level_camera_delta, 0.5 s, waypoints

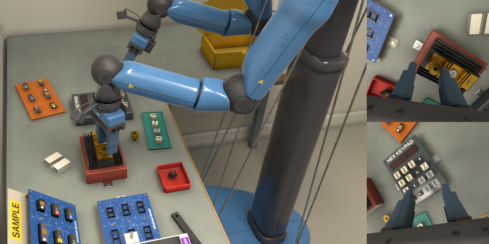R -124 746 1216, -43 90 -9, 12 15 98, 47. L -139 777 868, -3 100 -1, -60 0 80, 40. Base. Camera 895, 5 62 78, 100 -8 0

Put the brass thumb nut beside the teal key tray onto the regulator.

R532566360521455466500 L632463369484479535500 B500500500
